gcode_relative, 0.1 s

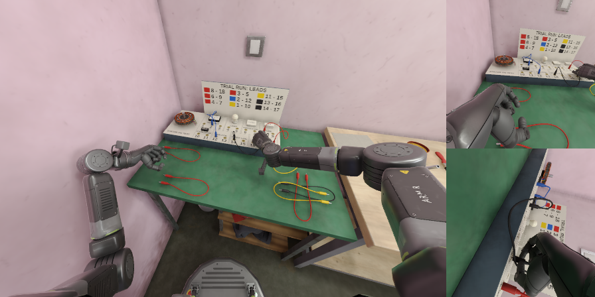R 659 -219 930, 70 -55 -45, 63 78 3, 0, tips 16 37 105, 18 57 108, 7 45 63, -10 43 56, -22 42 51. L 459 234 987, 2 -67 -74, -100 -3 0, 11, tips 17 -28 106, 17 -66 107, 6 -43 75, -10 -40 66, -21 -39 60. Base. Head 0 45. Camera 73 1 1457, 70 0 -71, 0 -100 0

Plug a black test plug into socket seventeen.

T1 G91 G1 X-1.6 Y-0.4 Z-5.0
T2 G91 G1 X-0.5 Y0.2 Z0.2 A0.0 B0.0 C0.0 S11.0
